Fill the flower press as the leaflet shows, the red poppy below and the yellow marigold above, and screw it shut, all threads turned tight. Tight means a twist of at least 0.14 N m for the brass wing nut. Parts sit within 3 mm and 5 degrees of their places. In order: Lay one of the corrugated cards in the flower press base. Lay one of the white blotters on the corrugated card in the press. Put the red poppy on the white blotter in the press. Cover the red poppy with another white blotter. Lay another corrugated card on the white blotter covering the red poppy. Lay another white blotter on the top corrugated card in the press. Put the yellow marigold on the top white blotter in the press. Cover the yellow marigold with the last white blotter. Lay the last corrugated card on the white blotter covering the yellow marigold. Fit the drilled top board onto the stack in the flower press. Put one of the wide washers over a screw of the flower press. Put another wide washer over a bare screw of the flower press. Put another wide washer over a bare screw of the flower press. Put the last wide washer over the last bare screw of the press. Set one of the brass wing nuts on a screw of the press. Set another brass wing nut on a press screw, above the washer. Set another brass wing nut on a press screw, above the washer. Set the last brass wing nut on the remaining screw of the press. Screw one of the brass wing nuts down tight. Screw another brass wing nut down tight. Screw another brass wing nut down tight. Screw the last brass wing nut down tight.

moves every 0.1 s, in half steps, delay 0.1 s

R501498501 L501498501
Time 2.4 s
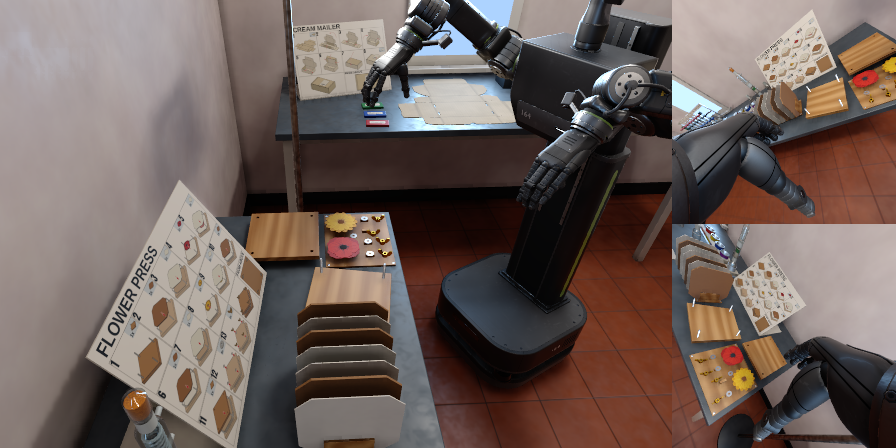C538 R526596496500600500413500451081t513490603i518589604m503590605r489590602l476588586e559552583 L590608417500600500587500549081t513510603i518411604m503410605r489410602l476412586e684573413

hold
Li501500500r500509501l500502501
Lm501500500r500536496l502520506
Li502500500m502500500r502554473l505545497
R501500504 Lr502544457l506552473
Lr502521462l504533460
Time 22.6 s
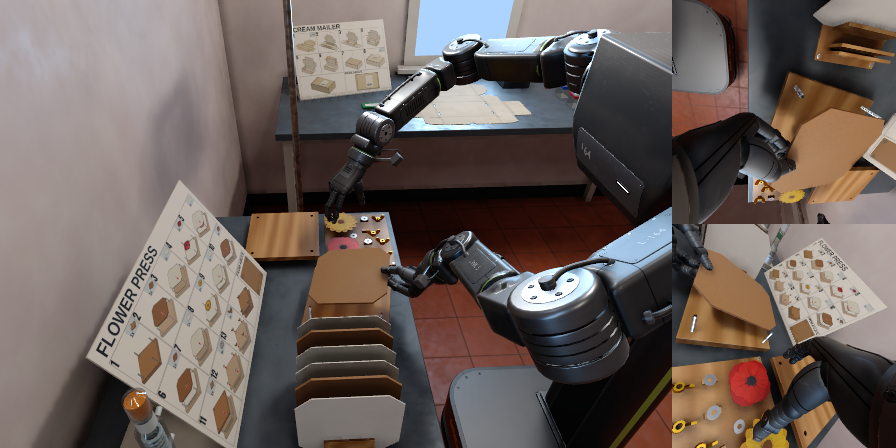C538 R502653463500600500427500432081t513489603i520589604m505590605r491533556l482532551e575582521 L521656412423519561479402503000t512467604i519455605m506455605r491464547l482465543e558588324

hold
L503500497
L503504497500498500500
L503512497
L503518497499498501500
L502528496499498501500
L502538496
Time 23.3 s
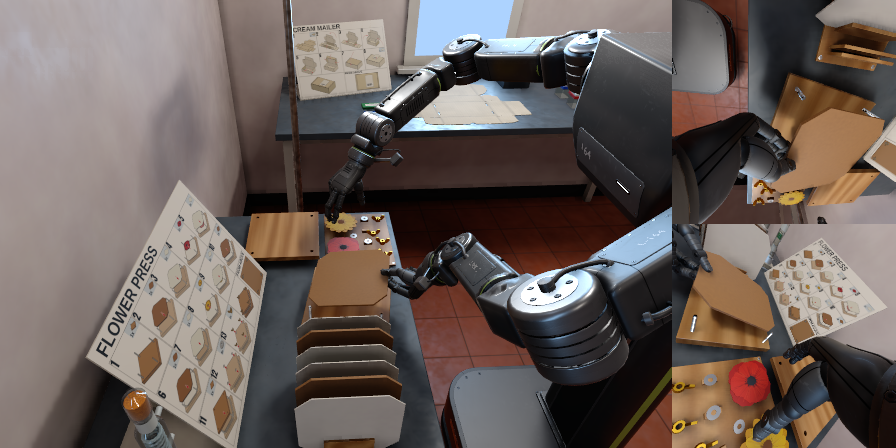C538 R502653463500600500427500432081t513489603i520589604m505590605r491533556l482532551e575582521 L521657412422519560479402503000t512467604i519455605m506455605r491464547l482465543e558590325

L501544499
L501546499
L501544499
L501540499
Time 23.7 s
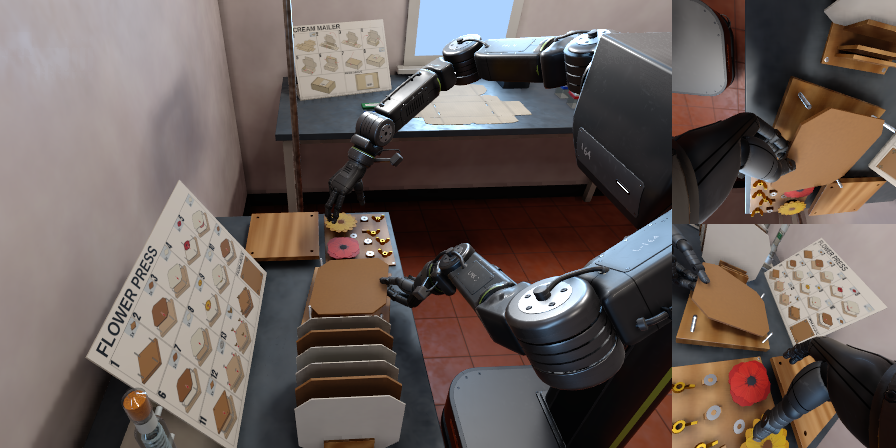C538 R502653463500600500427500432081t513489603i520589604m505590605r491533556l482532551e575582521 L521664412422519559479402503000t512467604i519455605m506455605r491464547l482465543e559594326

L500526497
L501514499t503486494i499507497m499507496
Lt501495498i500503499m499503499
L501498499t500501500i500499500m500499500
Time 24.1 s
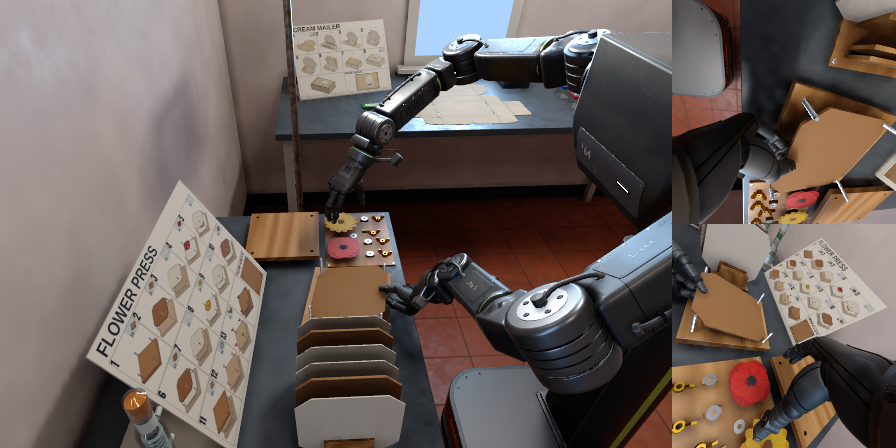C538 R502653463500600500427500432081t513489603i520589604m505590605r491533556l482532551e575582521 L521669412422519559479402503000t512467604i519455605m506455605r491464547l482465543e560597327

Lt500501500
Lt500501500i500498500m501498500
Lt500502500i500498500m500498500
Lt500504500i499496500m500496500
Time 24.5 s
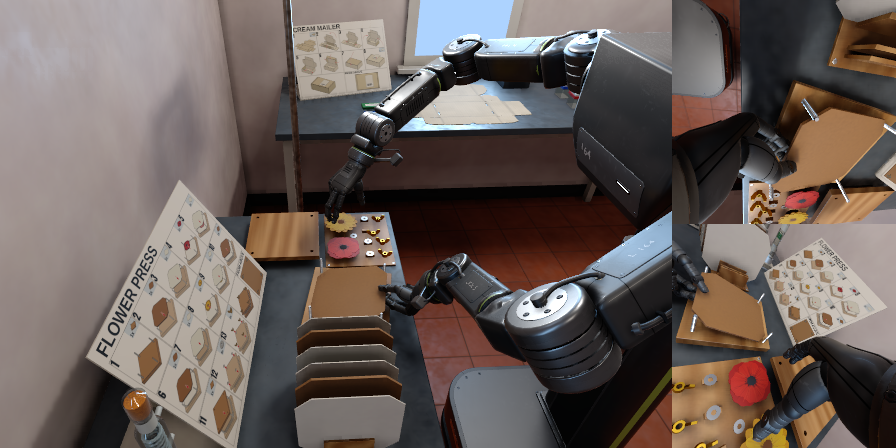C538 R502653463500600500427500432081t513489603i520589604m505590605r491533556l482532551e575582521 L521669412422519559479402503003t512469604i520453606m506453605r491464547l482465543e560597327

Lt500503500i499496500
hold
hold
hold
hold
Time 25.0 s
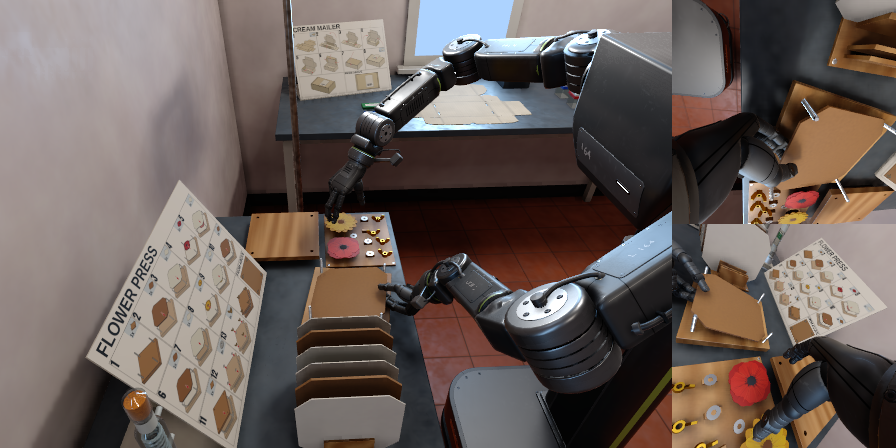C538 R502653463500600500427500432081t513489603i520589604m505590605r491533556l482532551e575582521 L521669412422519559479402503010t512472604i519449606m506449605r491464547l482465543e560597327

L503496500
L504496499499500496500
L507496499498500489500
L513498499497500476500
L518500500498500464500
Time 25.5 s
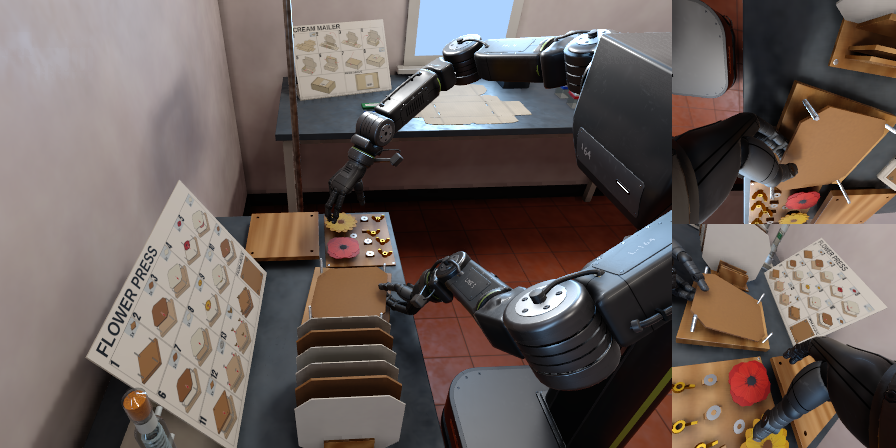C538 R502653463500600500427500432081t513489603i520589604m505590605r491533556l482532551e575582521 L521668412422522559476403504010t512472604i519449606m506449605r491464547l482465543e559596327

L520500498496502456500
L520500498494502451500
L521500497495502449500e460418546
L520500498495500449500e469434543
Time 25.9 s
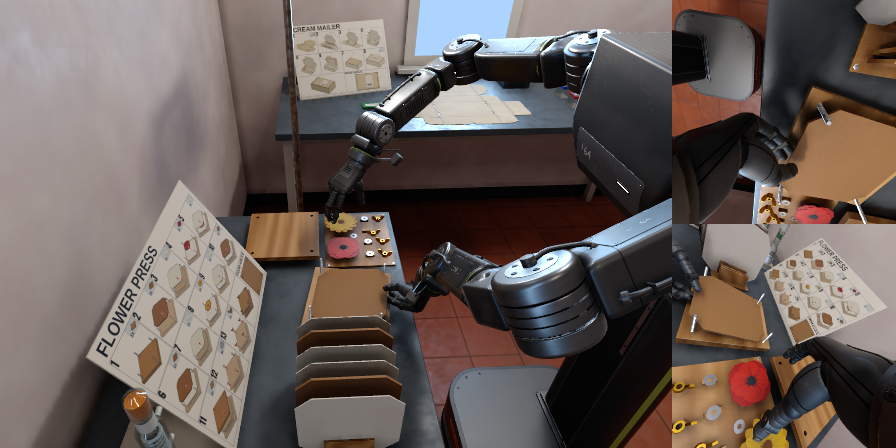C538 R502653463500600500427500432081t513489603i520589604m505590605r491533556l482532551e575582521 L525670412430540559454411506010t512472604i519449606m506449605r491464547l482465543e555587331

L510500499495500459500r500501501l500500501e478450535
L500500503496500469500i501500500m500499500r500502503e485470532
L489502502500500482500r500501505l501502504
L483502505l500501503e498504513
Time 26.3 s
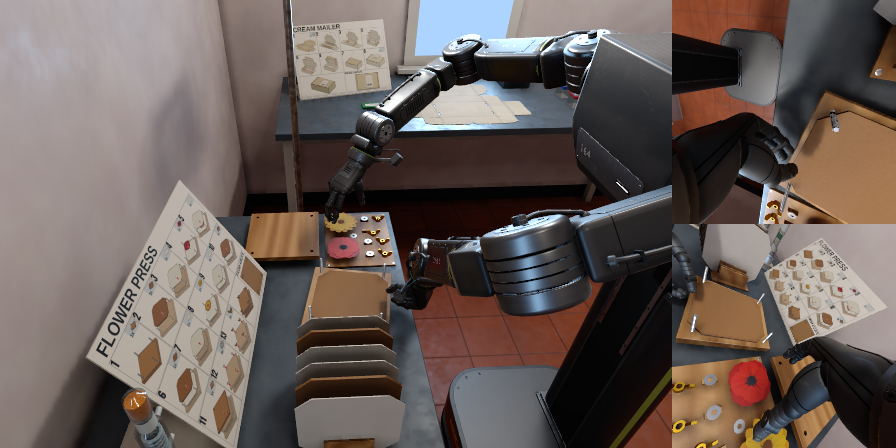C538 R502653463500600500427500432081t513489603i520589604m505590605r491533556l482532551e575582521 L526670412441556558436424509011t512472604i519449606m506449605r491466549l481465544e551579336

L486504502m499500500r500500502l501501505
Lr500500502
L499500499l501501502
Lr500500502l500500501
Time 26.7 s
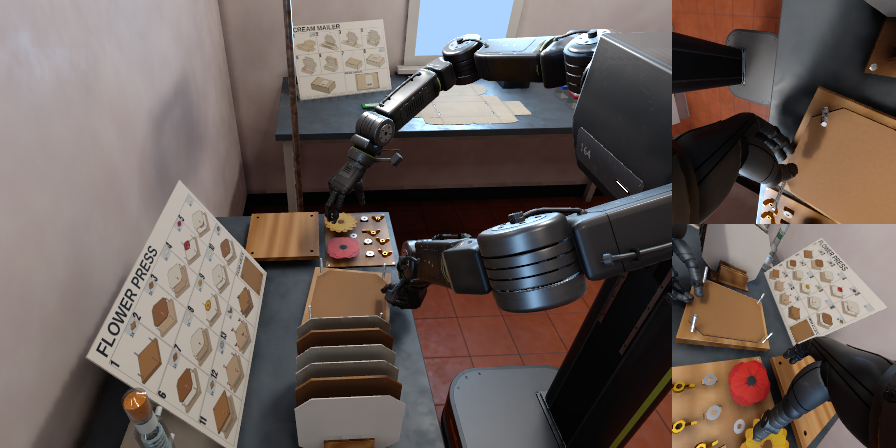C538 R502653463500600500427500432081t513489603i520589604m505590605r491533556l482532551e575582521 L524671412443558558434426508011t512472604i520449606m505449605r491466553l482467549e550579337

Lt501501500r500500502l500500501
Ll500500501
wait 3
L506486498e502500490
L511472498e506502479
L516450494500496497500e506486468
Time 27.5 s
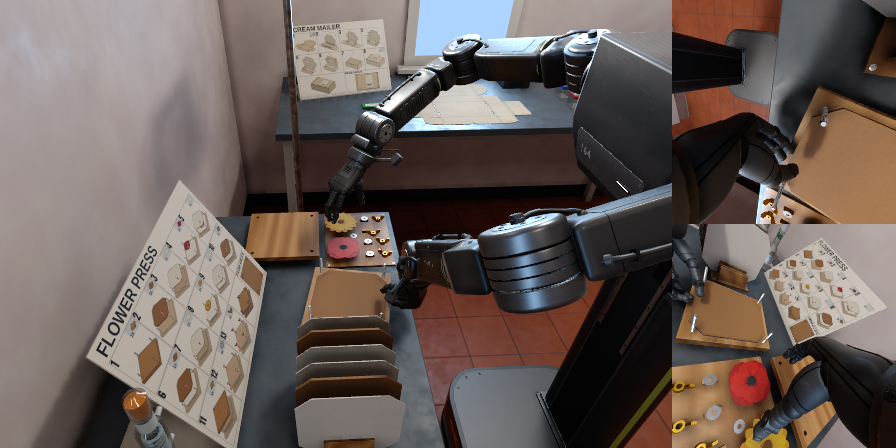C538 R502653463500600500427500432081t513489603i520589604m505590605r491533556l482532551e575582521 L524671412442558558434426508012t513473604i520449606m505449605r491466555l482467550e550579337

L516430491503490495500e507472462
L502416485509474489500
L486408481517460483500
L467404475523444477500
